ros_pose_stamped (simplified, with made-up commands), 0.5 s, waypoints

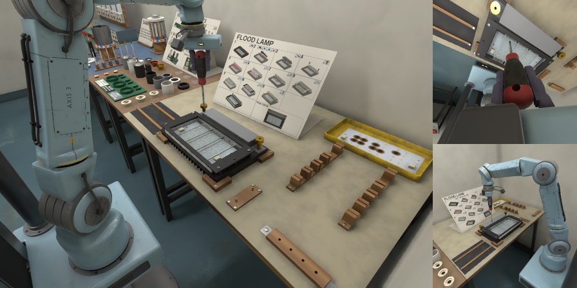R 493 123 249, 0 -1 -100, 67 -74 1, 31. Base. Camera 99 -479 499, 48 63 -61, 78 -63 -3
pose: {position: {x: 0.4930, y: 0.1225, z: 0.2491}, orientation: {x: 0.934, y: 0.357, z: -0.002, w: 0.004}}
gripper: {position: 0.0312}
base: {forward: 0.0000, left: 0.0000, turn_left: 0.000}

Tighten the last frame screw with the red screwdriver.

pose: {position: {x: 0.4924, y: 0.1777, z: 0.2387}, orientation: {x: 0.629, y: 0.777, z: -0.001, w: 0.001}}
gripper: {position: 0.0253}
base: {forward: 0.0000, left: -0.0001, turn_left: 0.000}
